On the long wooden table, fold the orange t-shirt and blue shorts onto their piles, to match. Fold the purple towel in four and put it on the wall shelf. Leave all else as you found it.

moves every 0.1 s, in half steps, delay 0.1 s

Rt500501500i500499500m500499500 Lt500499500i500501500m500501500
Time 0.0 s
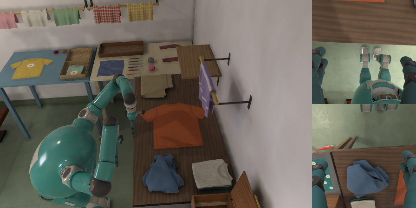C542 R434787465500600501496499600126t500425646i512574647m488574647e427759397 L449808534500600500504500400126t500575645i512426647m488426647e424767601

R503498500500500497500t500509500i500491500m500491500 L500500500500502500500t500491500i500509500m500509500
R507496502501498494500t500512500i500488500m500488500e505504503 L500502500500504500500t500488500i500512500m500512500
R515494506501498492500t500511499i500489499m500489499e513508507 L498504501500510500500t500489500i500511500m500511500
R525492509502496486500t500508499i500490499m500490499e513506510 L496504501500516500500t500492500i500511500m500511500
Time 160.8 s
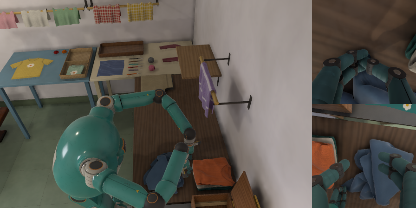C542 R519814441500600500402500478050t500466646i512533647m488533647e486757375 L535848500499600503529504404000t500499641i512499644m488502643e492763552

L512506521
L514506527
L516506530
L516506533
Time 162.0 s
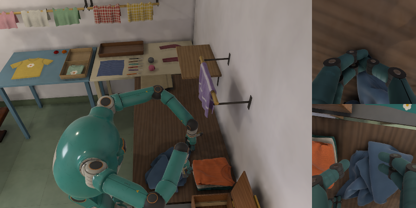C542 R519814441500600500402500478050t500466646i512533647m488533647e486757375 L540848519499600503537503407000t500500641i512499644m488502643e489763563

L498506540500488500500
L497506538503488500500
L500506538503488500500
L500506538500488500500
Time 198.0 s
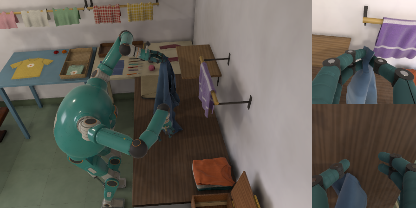C542 R499814513500600500402500478050t500466646i512533647m488533647e466757447 L501714581594534505506497400001t500514645i512496646m488496646e437712649

hold
hold
hold
hold
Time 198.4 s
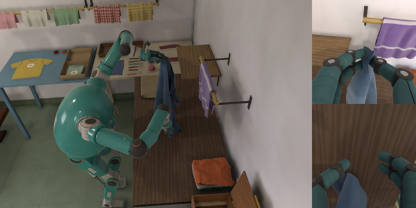C542 R499814513500600500402500478050t500466646i512533647m488533647e466757447 L501714581594534505506497400001t500514645i512496646m488496646e437712649

hold
hold
hold
hold
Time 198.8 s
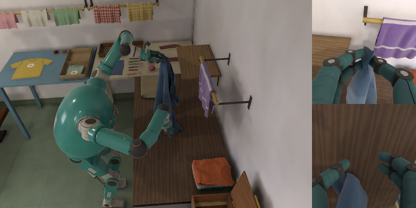C542 R499814513500600500402500478050t500466646i512533647m488533647e466757447 L501714581594534505506497400001t500514645i512496646m488496646e437712649

hold
hold
hold
hold
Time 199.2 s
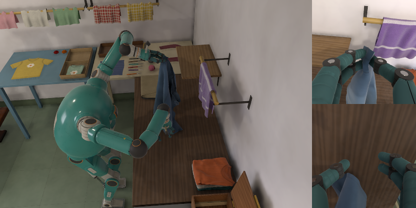C542 R499814513500600500402500478050t500466646i512533647m488533647e466757447 L501714581594534505506497400001t500514645i512496646m488496646e437712649

hold
hold
hold
hold
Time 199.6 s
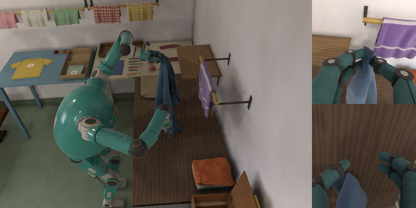C542 R499814513500600500402500478050t500466646i512533647m488533647e466757447 L501714581594534505506497400001t500514645i512496646m488496646e437712649

hold
hold
hold
hold
hold
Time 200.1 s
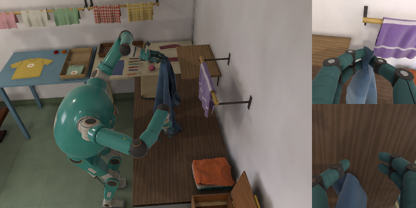C542 R499814513500600500402500478050t500466646i512533647m488533647e466757447 L501714581594534505506497400001t500514645i512496646m488496646e437712649

hold
hold
hold
hold
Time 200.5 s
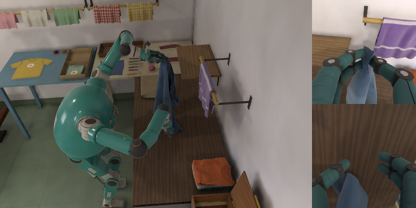C542 R499814513500600500402500478050t500466646i512533647m488533647e466757447 L501714581594534505506497400001t500514645i512496646m488496646e437712649

hold
hold
hold
hold
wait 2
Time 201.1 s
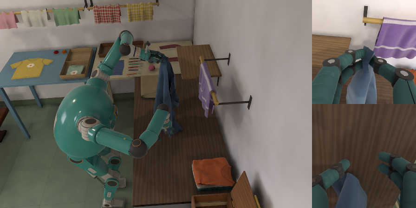C542 R499814513500600500402500478050t500466646i512533647m488533647e466757447 L501714581594534505506497400001t500514645i512496646m488496646e437712649

hold
hold
hold
hold
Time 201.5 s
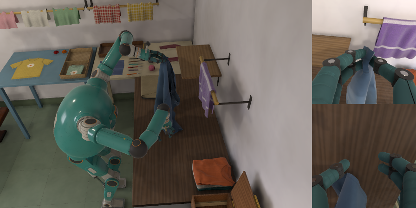C542 R499814513500600500402500478050t500466646i512533647m488533647e466757447 L501714581594534505506497400001t500514645i512496646m488496646e437712649

hold
hold
hold
R503496500502498499500t500492500i500509500m500508500
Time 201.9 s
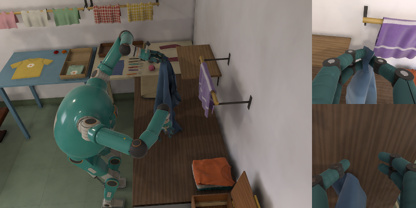C542 R499814513500600500402500478050t500466646i512533647m488533647e466757447 L501714581594534505506497400001t500514645i512496646m488496646e437712649

R506490501503494498500t500488500i500513500m500512500
R510482503506490495500m500511500
R512476506508486494500t500494500
R517468509511482491500
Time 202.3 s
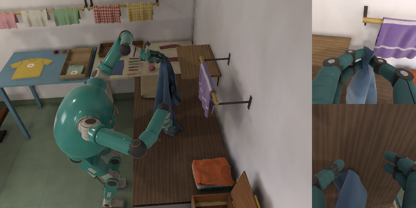C542 R501810513503600504404504471073t500454646i512545647m488544647e465756446 L501714581594534505506497400001t500514645i512496646m488496646e437712649

R524462514514478489500
R526460517515474490500
R527460522515474490500
R527462525516476488500
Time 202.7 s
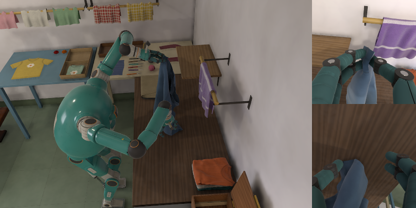C542 R505803517508599514410513458074t500454646i512545647m488545647e465755445 L501714581594534505506497400001t500514645i512496646m488496646e437712649

R528464526516476488500
R527466527514474489500
R528466529514474489500
R527466532513478490500
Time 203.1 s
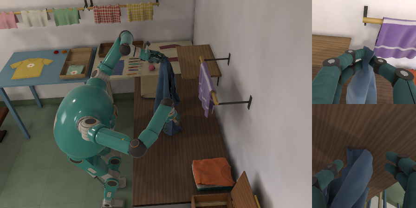C542 R513794524513595529423528442074t500454646i512545647m488545647e466755447 L501714581594534505506497400001t500514645i512496646m488496646e437712649

R527470535512484493500e513492523
R529470541
R530472545502498499500
R531472549
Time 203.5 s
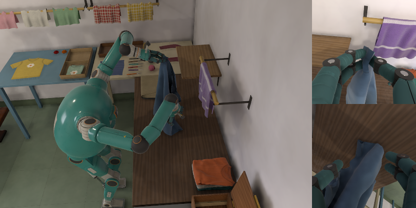C542 R519787532513593535429533438074t500454646i512545647m488545647e470753454 L501714581594534505506497400001t500514645i512496646m488496646e438712649

R531474552
R530476558
R528476559
R525480554
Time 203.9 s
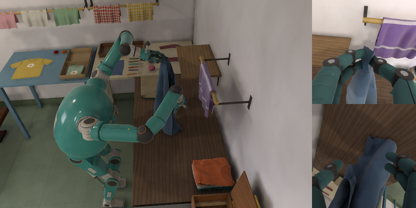C542 R526782544513593535429533438074t500454646i512545647m488545647e475750469 L501714581594534505506497400001t500514645i512496646m488496646e438712649

R519486544
R515490529
R509492518
hold
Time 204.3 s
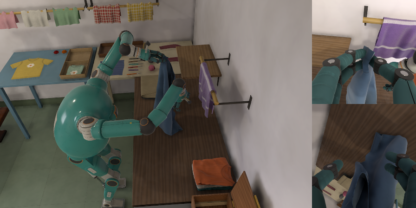C542 R529779551513593535429533438074t500454646i512545647m488545647e476749478 L501714581594534505506497400001t500514645i512496646m488496646e438712649

R501500502
hold
hold
hold
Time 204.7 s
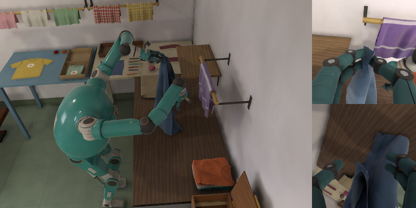C542 R529779552513593535429533438074t500454646i512545647m488545647e476749478 L501714581594534505506497400001t500514645i512496646m488496646e438712649

hold
R499504506
R499508511
R499514518
R500516523e501500514
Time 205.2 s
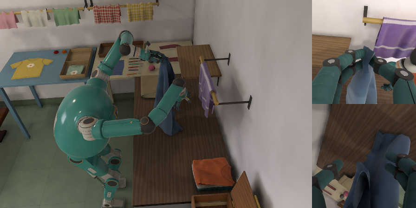C542 R529781554513593535429533438074t500454646i512545647m488545647e476750480 L501714581594534505506497400001t500514645i512496646m488496646e438712649

R498516527
R497512528
R497510528
R494504528
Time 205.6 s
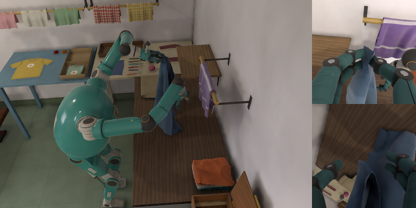C542 R529784560513593535429533438074t500454646i512545647m488545647e477750484 L501714581594534505506497400001t500514645i512496646m488496646e437712649

R488502527
R483500526
R477500526
R474500523
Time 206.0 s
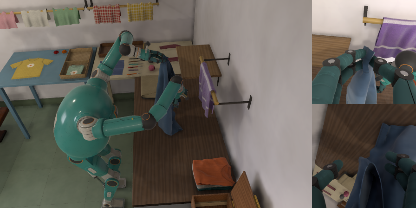C542 R526784565513593535429533438074t500454646i512545647m488545647e477750486 L501714581594534505506497400001t500514645i512496646m488496646e437712649

R480500516
R486500511
hold
hold
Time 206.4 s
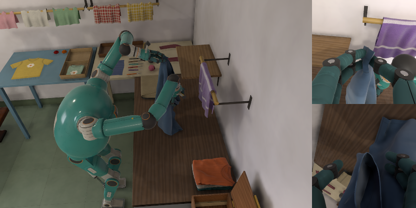C542 R522784568513593535429533438074t500454646i512545647m488545647e477750487 L501714581594534505506497400001t500514645i512496646m488496646e437712649

hold
hold
Rt500505500i500495500m500495500
hold
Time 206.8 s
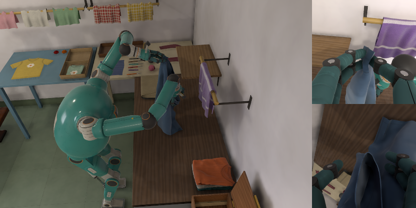C542 R522784568513593535429533438073t500454646i512544647m488544647e477750487 L501714581594534505506497400001t500514645i512496646m488496646e437712649

Rt500505500i500495500m500495500
Rt500505500i500495500m500495500
Rt500505500i500495500m500495500
Rt500505500i500495500m500495500
